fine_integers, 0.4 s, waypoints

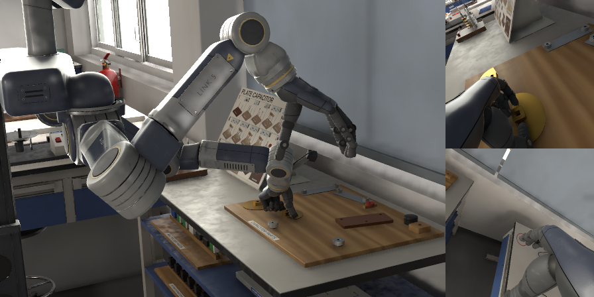R 401 -492 359, 0 0 -100, 97 -26 0, 96, tips 15 -12 123, 21 106 124, 4 106 125, -13 107 122, -28 104 102. L 662 105 11, 31 0 -95, -1 -100 0, 19, tips 17 -23 107, 17 -71 108, 6 -43 74, -10 -40 66, -21 -39 59. Base. Camera -171 -1481 651, 37 90 -24, 92 -39 -5
40085,-49165,35904,24909,19130,-36,9600,1496,-1207,12305,2111,10567,12423,396,10634,12532,-1254,10670,12162,-2814,10437,10222,66249,10467,1059,-31003,98,-4882,1902,1717,-2320,10665,1696,-7094,10797,612,-4349,7404,-961,-4005,6577,-2138,-3936,5923,0,0,0

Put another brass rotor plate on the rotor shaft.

40090,-49154,35912,24904,19124,-41,9600,1492,-1200,12307,2112,10562,12425,393,10631,12533,-1256,10666,12164,-2815,10434,10224,66226,10621,980,-30994,99,-4878,1886,1617,-2319,10665,1691,-7086,10799,614,-4319,7384,-963,-4009,6591,-2123,-3936,5925,15,-15,1
